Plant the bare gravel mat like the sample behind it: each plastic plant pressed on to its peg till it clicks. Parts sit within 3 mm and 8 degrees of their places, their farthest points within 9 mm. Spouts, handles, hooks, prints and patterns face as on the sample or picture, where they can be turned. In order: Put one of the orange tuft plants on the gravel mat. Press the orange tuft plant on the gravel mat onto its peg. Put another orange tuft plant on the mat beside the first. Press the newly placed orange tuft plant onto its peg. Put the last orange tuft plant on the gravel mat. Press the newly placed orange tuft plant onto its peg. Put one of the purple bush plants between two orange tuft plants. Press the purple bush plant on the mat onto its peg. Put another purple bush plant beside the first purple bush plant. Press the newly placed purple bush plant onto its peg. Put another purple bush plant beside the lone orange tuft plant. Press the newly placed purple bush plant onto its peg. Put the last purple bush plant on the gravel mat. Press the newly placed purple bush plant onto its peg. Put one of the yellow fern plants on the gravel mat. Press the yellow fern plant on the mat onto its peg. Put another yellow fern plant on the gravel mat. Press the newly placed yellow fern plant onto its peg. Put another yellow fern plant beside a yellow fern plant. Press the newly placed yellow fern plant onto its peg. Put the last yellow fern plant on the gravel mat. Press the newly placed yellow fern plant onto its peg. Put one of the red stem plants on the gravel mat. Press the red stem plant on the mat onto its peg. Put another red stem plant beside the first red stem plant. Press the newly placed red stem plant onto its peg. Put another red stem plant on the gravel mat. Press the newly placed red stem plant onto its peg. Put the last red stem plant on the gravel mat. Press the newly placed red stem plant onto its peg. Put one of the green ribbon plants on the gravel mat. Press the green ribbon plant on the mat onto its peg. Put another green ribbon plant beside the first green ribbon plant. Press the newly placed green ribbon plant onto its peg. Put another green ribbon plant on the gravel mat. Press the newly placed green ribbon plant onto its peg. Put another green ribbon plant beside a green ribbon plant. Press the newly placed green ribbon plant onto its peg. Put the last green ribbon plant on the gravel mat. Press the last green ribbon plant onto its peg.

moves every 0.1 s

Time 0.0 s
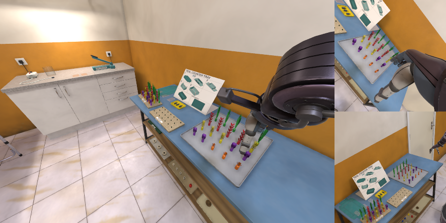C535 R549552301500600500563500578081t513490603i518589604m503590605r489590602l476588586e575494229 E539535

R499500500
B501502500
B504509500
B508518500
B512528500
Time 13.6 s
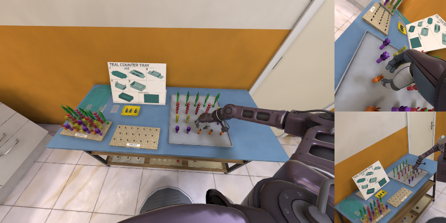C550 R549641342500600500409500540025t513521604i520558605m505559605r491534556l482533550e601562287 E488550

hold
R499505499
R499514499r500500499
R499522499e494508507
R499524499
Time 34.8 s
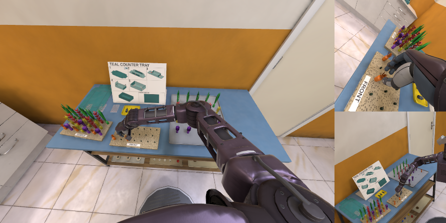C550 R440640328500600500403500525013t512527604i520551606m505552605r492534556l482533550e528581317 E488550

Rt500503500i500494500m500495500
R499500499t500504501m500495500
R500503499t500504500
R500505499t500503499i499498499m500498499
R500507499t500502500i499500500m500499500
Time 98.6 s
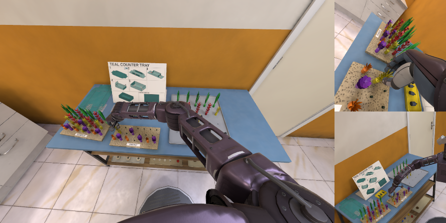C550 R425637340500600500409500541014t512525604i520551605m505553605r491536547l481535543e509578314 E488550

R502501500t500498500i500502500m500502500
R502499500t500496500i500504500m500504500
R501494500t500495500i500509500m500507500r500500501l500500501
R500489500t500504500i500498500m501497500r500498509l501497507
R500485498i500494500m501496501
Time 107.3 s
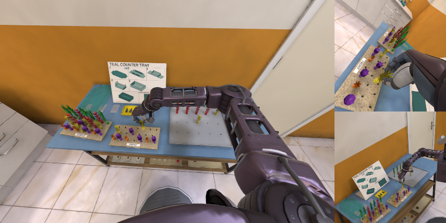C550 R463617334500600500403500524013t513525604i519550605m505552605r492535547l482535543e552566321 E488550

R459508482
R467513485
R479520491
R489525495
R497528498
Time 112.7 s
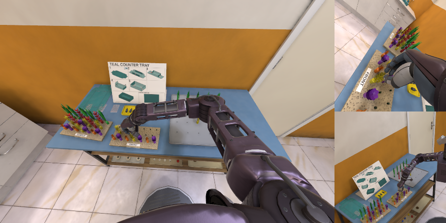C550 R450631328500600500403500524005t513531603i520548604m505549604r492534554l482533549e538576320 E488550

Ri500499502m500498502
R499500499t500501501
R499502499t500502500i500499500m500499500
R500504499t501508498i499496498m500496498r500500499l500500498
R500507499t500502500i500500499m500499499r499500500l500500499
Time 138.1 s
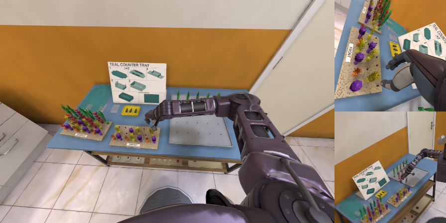C550 R479626339500600500422500563031t513519604i520559605m506567607r491534556l482533550e564570317 E488550

R532477537m500493499
R535482540
R535485542
R536489543
R536493543e510490496
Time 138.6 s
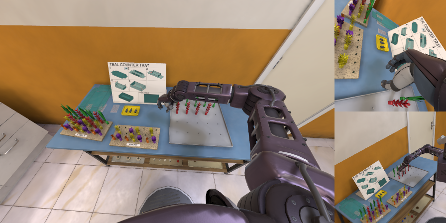C550 R496617359500600500422500563028t512519604i520559605m505560606r491534556l482533550e573562314 E488550

R536497542
R535500542
R532505537
R528509532
R521514524
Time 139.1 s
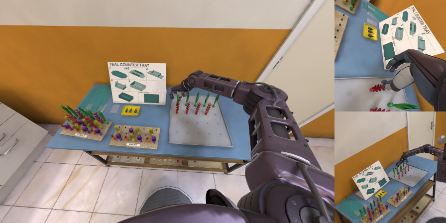C550 R513618378500600500423500563028t512519604i520559605m505560606r491534556l482533550e573562314 E488550

R515516518
R508515509
R503512504
R500507500
hold
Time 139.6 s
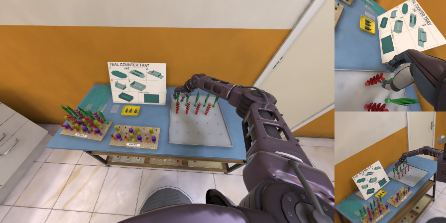C550 R517625384500600500422500563028t512519604i520559605m505560606r491534556l482533550e569567315 E488550

hold
hold
hold
R499507498
R500515497
R499519497
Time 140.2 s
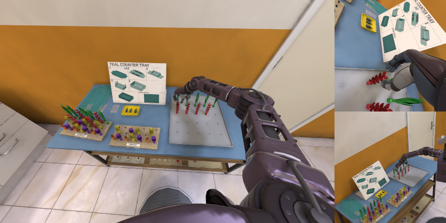C550 R518629383500600500422500563028t512519604i520559605m505560606r491534556l482533550e569568314 E488550

R499516499t500505500i500495500m500494500
R499512499
R500507499i500495500m500494500
Rt500504500i500494500m500495500
Rt500504500
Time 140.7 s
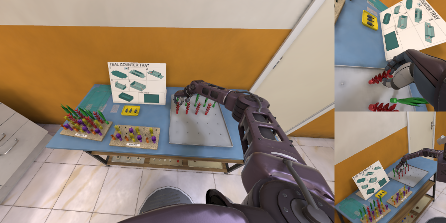C550 R518633383500600500422500563017t512524605i520553606m506553606r491534556l482533550e568571314 E488550

Rt500504500
R499498499t501504499m500498499
R499492499t501509497i499496498m500495497r500500498l500500498
R497483498t501513496i499494498m499493497e505488500
R489476493m499494497r500500497e505483502
R478472487t501513496i499493498m499493498l501500498
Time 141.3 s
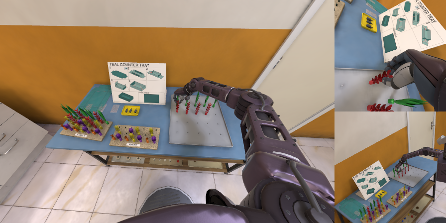C550 R516628382500600500423500563012t513526604i520551605m505550605r491534554l482533548e569568314 E488550

R465472480r500500498
R455473475r500500498l501500498
R449477472r500500498l500500498
R447481471e483487509
R446484471r500500498l500500498e478489510
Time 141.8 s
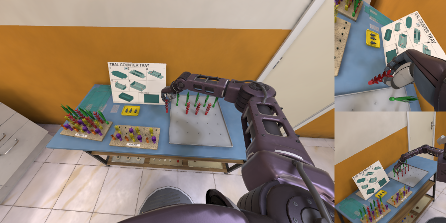C550 R496617372500600500422500563010t513527604i520550605m505550605r492534551l482533545e566560317 E488550

R446485471e474491510
R446487470e470493510
R446489470t500511497r500501498l500501499e467495509
R446491470e464498508
R445492470e459499507
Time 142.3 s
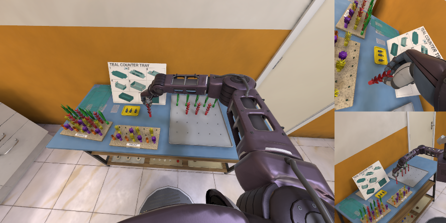C550 R470611358500600500422500563010t513527604i520550605m505550605r492534548l482534544e551557322 E488550

R445495470e456500505
R445497469e456499502
R448500471e454500500
R452504473
R459509477t500510497i499495498m500495497r500501499l500501499
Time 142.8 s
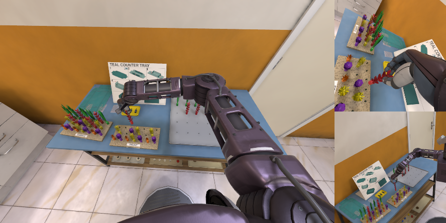C550 R445610345500600500423500563010t513527604i520550605m505550605r492534548l482534543e530557323 E488550

R467512481
R480519488t499509497m500495498
R490524494t500511497i499494498r500501499
R497528497m500494498
R499527499t500512496
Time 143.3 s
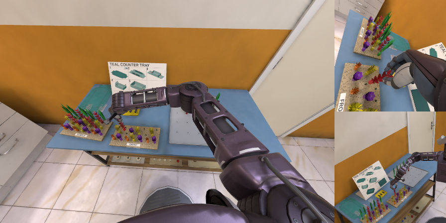C550 R435620340500600500423500563011t512527604i520550605m505550605r492536547l482535542e520564321 E488550

R500521499
R500515499
R500508498
hold
hold
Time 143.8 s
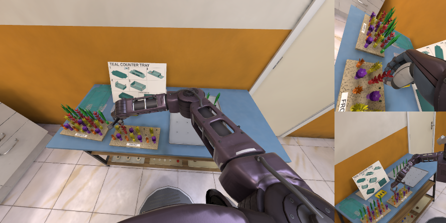C550 R435627340500600500422500563010t512527604i520550605m505550605r492536547l482535542e520568320 E488550

hold
R499500500
R499502501
R499506501
R500509500
hold
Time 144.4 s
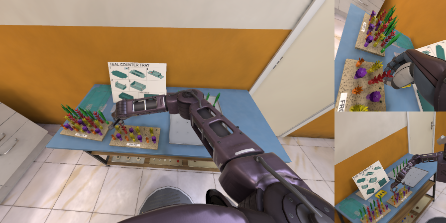C550 R435629340500600500422500563010t512527604i520550605m505550605r492536547l482535542e519570320 E488550

R500503499t501511497
hold
hold
hold
R500501498t501507498i499497499m500497498
R500502498t500501500i500499500m500499500e501499500
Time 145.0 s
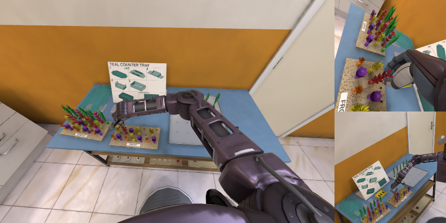C550 R435630340500600500422500563013t512525604i520551605m505551606r492536547l482535542e519570319 E488550

Rt500498500i500502500m500502500e500499500
R500498498t500496500i500504500m500504500
R500494498t500494500i500508500m500509500r500500501l500500501
R500489498t501503499i500499500m500498499r500498509l501498508
R500485498t502511498i499494499m500493498r500498508l501498507
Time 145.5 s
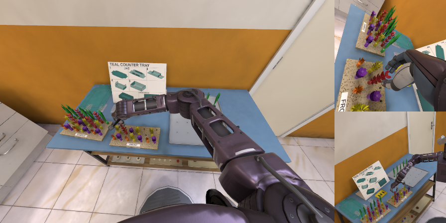C550 R435628340500600500422500563020t512522604i520555605m505555605r492534551l482534546e519569320 E488550

R500484497t501507500i500495500m500495500r500499507
R500487497i500495500m500496500l500500502
R500493498t500501501i500497501m500497501
Rt500503500i500496500
R500500499t500503500i500499500m500499500
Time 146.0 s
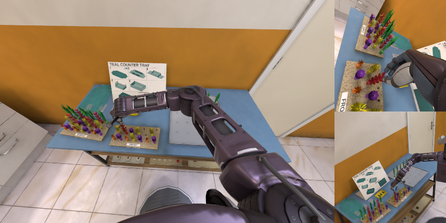C550 R435624339500600500422500563006t513529604i520548606m505548605r492534555l482533550e520566320 E488550

R499502499t500505499i499496499m500497499r500500499
R499504499t500502500i500499500m500499500r500499500
R500507499t500504499i500497499m500497499
R500510498t500498500i500501500m500501500
R500512498t500499500i500501500
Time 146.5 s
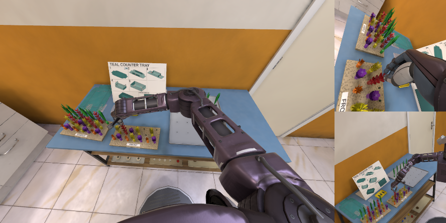C550 R435626340500600500423500563000t513533604i520546605m505544603r492533555l482533550e520568320 E488550

R500513498e497504499
R500513499t500499501
Rm501504503
Rt500497502
hold
Rt499496502m501504504
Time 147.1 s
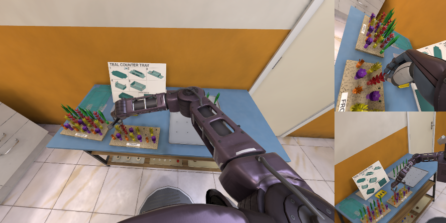C549 R435626340499600501422499563000t513535604i520547605m505546603r492533555l482533550e519567321 E488550

R500509499t499495502
R500503499t499494502m501505504r500501500
R501496500t499479502i500513501m501520504
R504488500t499477501i500513500m501523503
R513481505t500485500m500523502
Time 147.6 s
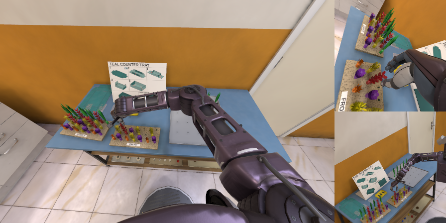C550 R436623340500600500422500563031t512517606i520557606m506563607r492534555l482533550e521566321 E488550

R527478511t500498499m499504499
R541480517t500504499i500501500m499495498
R550483521m499492498e547484506
R554487523m500495499
R556491524
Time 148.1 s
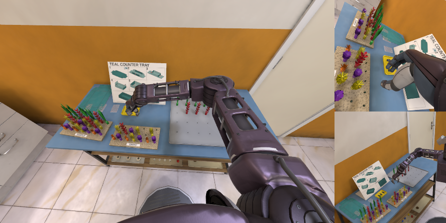C550 R458615349500600500422500563029t512519605i520560605m505560605r492534555l482533550e539559323 E488550

R557494524
R556495523
R556496524e544493490
R555498524e539494489
R555499524e536494488
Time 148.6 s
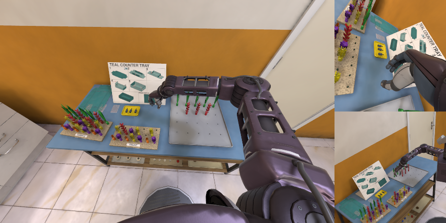C550 R485614361500600500422500563028t512519605i520559605m505560605r492534555l482533550e562557319 E488550

R557501524
R556502524
R556503524
R556506524
R555508523
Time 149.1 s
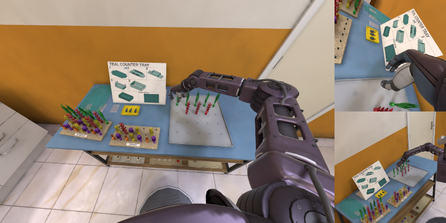C550 R513615373500600500423500563028t512519605i520559605m505560605r492534555l482533550e576557313 E488550

R552509522
R547511520e507507495
R538514516
R529516512
R519516507
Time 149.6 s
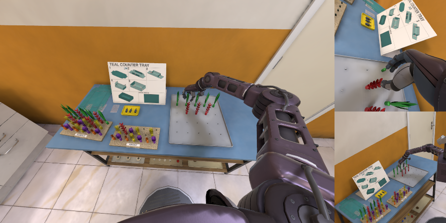C550 R533622381500600500422500563028t512519605i520559605m505560605r492534555l482533550e579562310 E488550

R510513504
R503509501
hold
R499500499
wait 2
R499507498
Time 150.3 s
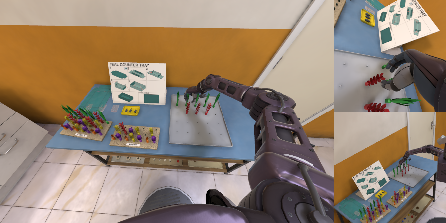C550 R535625382500600500422500563028t512519605i520559605m505560605r492534555l482533550e578565310 E488550

R499514498
R499518498
R499516499t500505500i500495500m500495500
R499512498
R500507498t500505500i500495500m500495500
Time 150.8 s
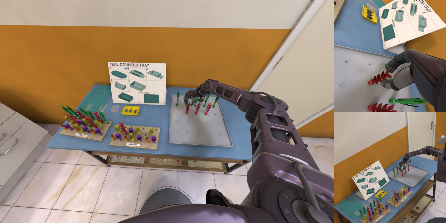C550 R535632382500600500422500563022t512522605i520556605m505556605r492534555l482533550e577569310 E488550

R500503499t500505500i500495500m500495500
Rt500504500i500496500m500495500
Rt500502499i500499499m500499499
R499498498t501507498i500498499m500498499r500500499l500500499
R499491498t501512496i499496498m500496497r500500497l500500498
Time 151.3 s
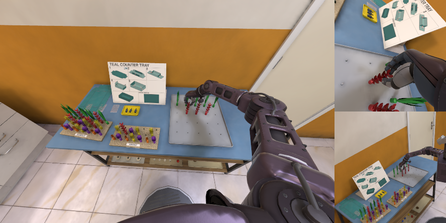C550 R535633382500600500422500563016t513525604i520553605m506553605r492534555l482533550e577569310 E488550

R497483498t501513496i499494499m499494498
R489478495i499493498l501500498
R478476491m499494498r500500498l501500498
R463477486500501500500m500494498r500500498e499480505
R452479483r500500498l500500498e494481507
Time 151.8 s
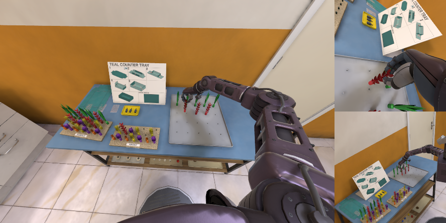C550 R527624380500600500423500564011t512527604i520551605m505551605r492534552l483533547e578563310 E488550

R445483480500501500500e487484511
R443486479500501500500t502511497r499500498l500500498
R442489479500502500500
R443491479
R443494479499502501500t501511497i499494498r500501498l500501499
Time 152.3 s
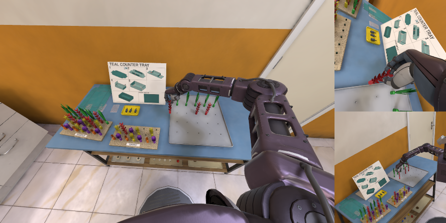C550 R501618370501600500424500565011t513528604i520551605m505551605r491534549l482533545e570557316 E488550

R442495478
R442497478500502500500e465498512
R442498478e459499512
R442499479500502500500r500501499l500501499e456502510
R442501479500502501500e456506507
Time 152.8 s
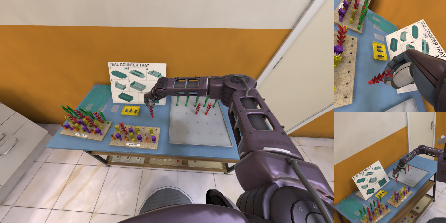C550 R473617361500600500426500567011t512528604i520551605m505551605r492535548l482534544e551558322 E488550

R444504479e453507505
R446506480500501500500e452508502
R450509481500501500500e455508499
R457511483
R467514487501501500500
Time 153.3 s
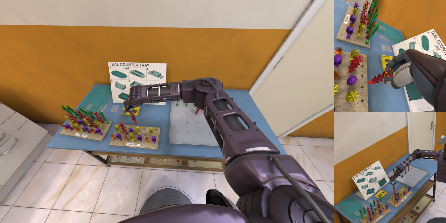C550 R448620352500600499427500569011t512528604i520551605m505551605r492536547l482535543e530561323 E488550

R476516491
R487515494
R494512497
hold
R500502499
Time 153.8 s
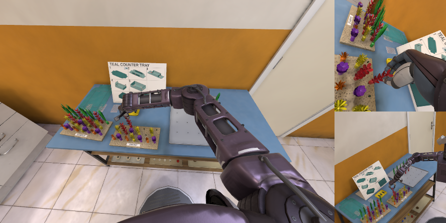C550 R441627350500600500428500569011t512528604i520551605m505551605r492536547l482535543e523566321 E488550

hold
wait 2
R500501499
R499503499
R499506499
R499508499
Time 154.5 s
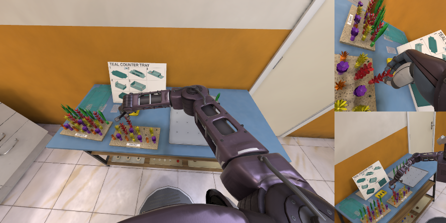C550 R441628350500600500428500569011t512528604i520551605m505551605r492536547l482535543e522567321 E488550

R500506499
hold
R500500499
hold
hold
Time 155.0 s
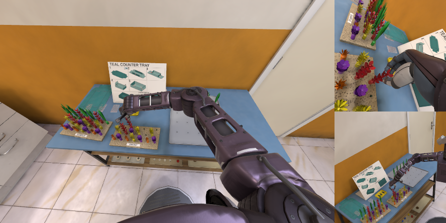C550 R441630350500600500428500569012t512527604i520552605m505552605r492536547l482535543e522568321 E488550

R499501499t501506498i499497499m500497499
R499503499t500501500i500499500m500499500
R500502499t500498500i500502500m500502500
R500498499t500497500i500504500m500504500
R500493499t500494500i500507500m500507500r500500501l500500501
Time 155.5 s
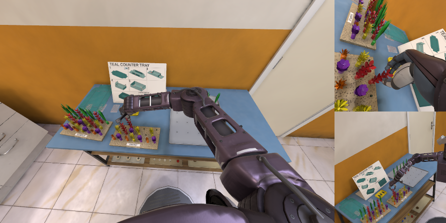C550 R441630350500600500428500569018t512524604i520555605m505555605r492536547l482535543e522568321 E488550

R500488499t501502500i499500500m500499500r500498508l501498507
R500485498t501509499i499495500m500494499r500498507l501498506
R500484496t501506500i500496500m500495500r500499507l500498506
R500488497t500505500i500496500m500495500
R500493498t500503500i500496500m500496500l500500501
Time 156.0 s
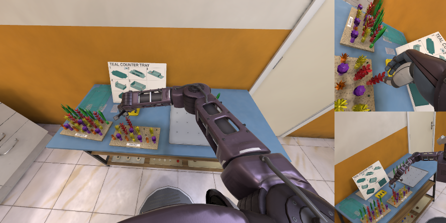C550 R441624349500600500428500569010t513529604i520552605m505551605r492534556l482533550e524565321 E488550

Rm500496500
Ri500495500m500497500
R499502499t500503499i500499499m500498499r500500499e499498500
R500504499t500501500i500498500m500499500r500500499
R500507499t500503499m500498499
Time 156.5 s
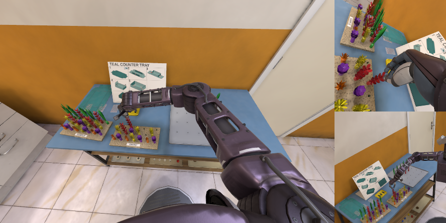C550 R441624349500600500428500569002t513532604i520548605m505547605r492534555l482533550e523564321 E488550

R500509499t501507498i499496499m500496499r500500498l500500498
R499512498t500498500i500501500m500501500r500500501l501500500
R499513498t500502500i500499500m500501501r499500500
R500513498t500504499i500498499m500500501r500500499l500500499
Rm500500501l500500498
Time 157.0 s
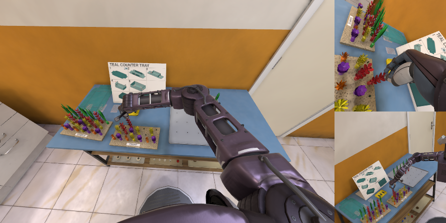C549 R441626350499600501428499569000t512535603i520547605m505544603r492534554l482533549e522566322 E488550

Rt501503499r500500497
Rl500500498
hold
R500509500
R500502500r500501499l500501499
R501495500t501501500i500499500m500501501
R503488501t501494501i500505501m500507502r500500501l500500501
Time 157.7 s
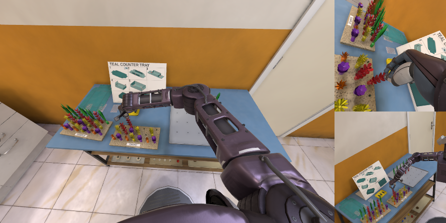C550 R442625349500600500428500569000t513536603i520546604m505545604r492534551l482534546e524565321 E488550

R513481503t500486502i500511501m500513502l501499503
R526479506500499500500t500484502i500513501m500514502e526482506
R540480510m500510501r500500502
R550483514500498500500l500500502
R556487515500497500500r500500502l500500501
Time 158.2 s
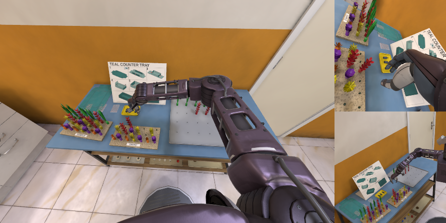C550 R458616354500600500427500568027t513520605i520559606m505560606r492534554l482533550e538559323 E488550

R557490516500497500500r500500502
R557493516499497500500
R557495516e547492490
R556496515500497500500e544492488
R556497516e541494486
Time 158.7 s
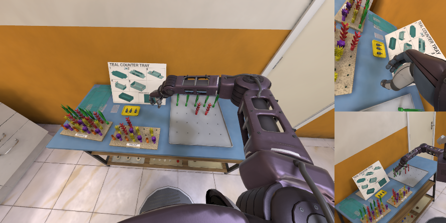C550 R486614362499600500423499564028t513519605i520559606m505560606r492534556l482533550e561556319 E488550

R557499516500497499500e539498484
R557499516500497499500e536499483
R557501516e531502484
R557501516500498500500e528503484
R557503516500497500500
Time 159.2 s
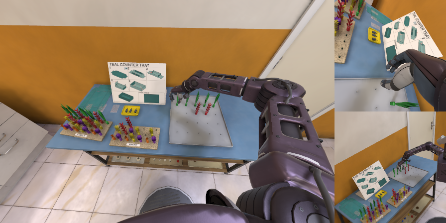C550 R514614370499600500421500561028t513519605i520559606m505560606r492534556l482533550e578555312 E488550

R557504516500497500500
R556506516500497499500
R555507516500497499500
R552509515
R546511513501498500500
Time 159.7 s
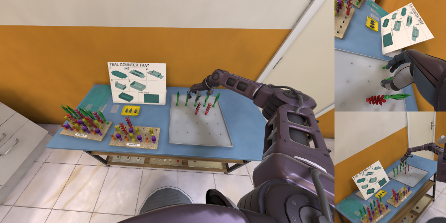C550 R541618378499600499418500558028t513519605i520559606m505560606r492534556l482533550e584560306 E488550

R538513510501498499500
R529515507500498499500
R518515504
R509513502
R503509500
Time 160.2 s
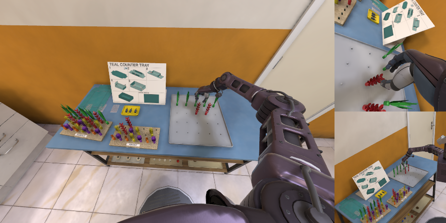C550 R552625381500600499417500556028t513519605i520559606m505560606r492534556l482533550e583565306 E488550

hold
hold
hold
R499507499e498500501
R499514498
